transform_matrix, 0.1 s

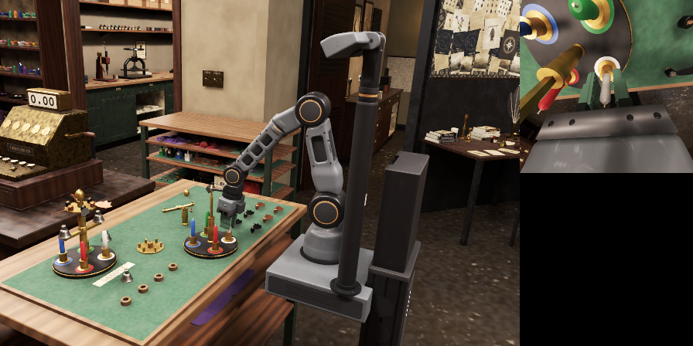R 397 52 92, 13 2 -99, 0 -100 -2, 23. Base. Camera -301 1276 731, 41 -86 -30, -90 -44 4
matrix: 0.991 0.004 0.134 0.397 0.002 -1.000 0.016 0.052 0.134 -0.016 -0.991 0.092; gripper: 0.023
base: 0.000 0.000 0.000

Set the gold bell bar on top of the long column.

matrix: 0.991 0.004 0.134 0.394 0.002 -1.000 0.016 0.051 0.135 -0.016 -0.991 0.107
